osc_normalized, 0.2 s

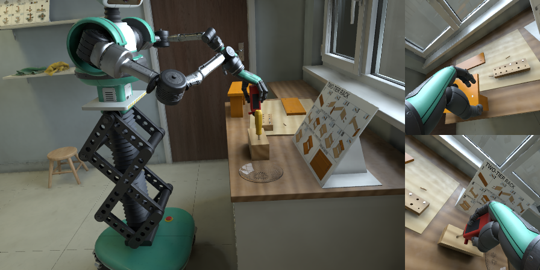R 566 36 954, 2 3 -100, 100 -6 2, 24, tips -3 28 121, 21 57 123, 6 77 125, -13 80 121, -27 72 109. L 472 362 1020, 0 1 -100, -96 -29 -1, 52, tips 15 -13 124, 24 -81 125, 6 -80 125, -10 -40 66, -21 -39 60. Base. Camera 511 -1233 1291, -13 92 -36, 99 11 -9

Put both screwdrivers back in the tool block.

[0.000, -0.004, 0.002, 0.000, 0.000, 0.000, 0.82, 0.000, 0.000, 0.000, 0.000, 0.000, 0.000, 0.000, 0.000, 0.000, 0.000, 0.000, 0.000, 0.000, 0.000, 0.000, 0.000, 0.000, 0.000, 0.000, 0.000, 0.000, -0.09, 0.000, 0.000, 0.000, 0.000, 0.000, 0.000, 0.000, 0.000, 0.000, 0.000, 0.000, 0.000, 0.000, 0.000, 0.000, 0.000, 0.000, 0.000]
